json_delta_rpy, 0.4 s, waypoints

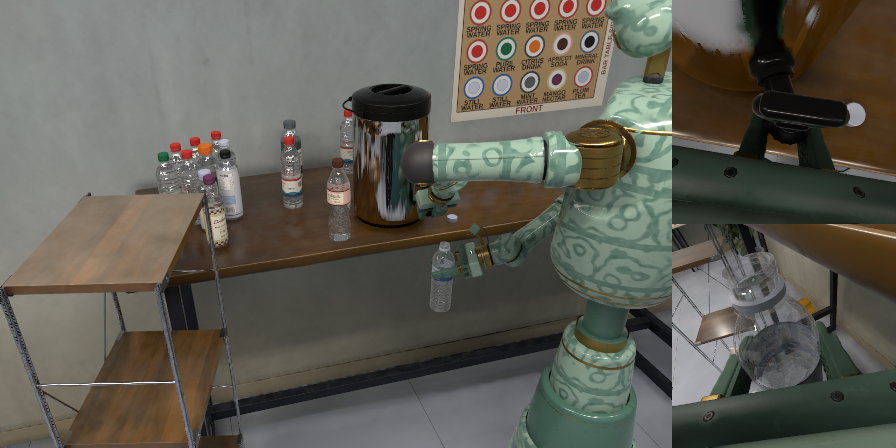R 423 140 973, 74 60 -32, 63 -78 0, 56. L 499 88 1101, 52 -33 -79, -51 -86 2, 26. Base. Camera -331 1273 1839, 63 -62 -47, -71 -70 -3

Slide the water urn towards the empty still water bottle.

{"right": {"position": {"x": -2.1, "y": 0.4, "z": 0.9}, "rotation": {"roll": 0.0, "pitch": -0.2, "yaw": 0.0}, "grip": 0.49}, "left": {"position": {"x": -51.6, "y": 49.4, "z": -1.5}, "rotation": {"roll": 0.7, "pitch": 0.0, "yaw": -9.9}, "grip": 0.11}, "base": {"forward": -0.1, "left": 0.1, "turn_left": 0.0}}
